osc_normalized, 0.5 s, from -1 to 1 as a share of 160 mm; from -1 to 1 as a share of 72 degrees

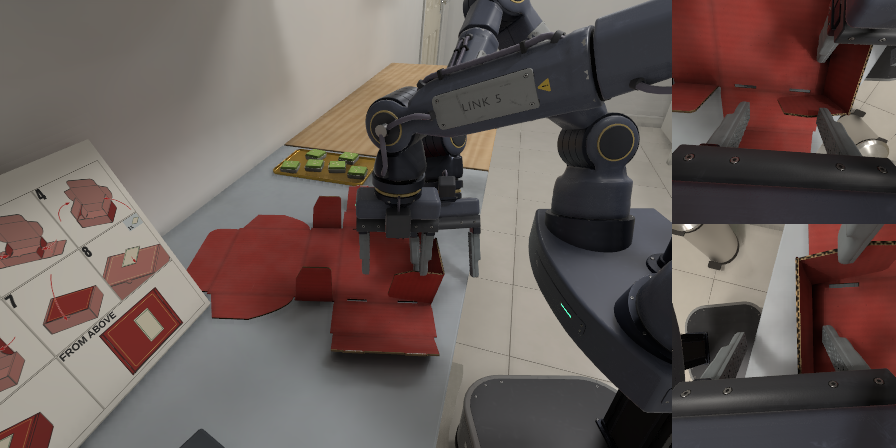R 391 44 21, -7 45 -89, 100 1 -7, 84. L 485 105 80, -2 0 -100, -100 5 2, 74. Base. Camera 550 616 468, 4 -85 -53, -100 -3 -2

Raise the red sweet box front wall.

[0.023, 0.002, 0.089, -0.002, -0.006, -0.003, -0.52, 0.000, 0.000, 0.000, 0.000, 0.000, 0.000, -0.35, 0.000, 0.000, 0.000]
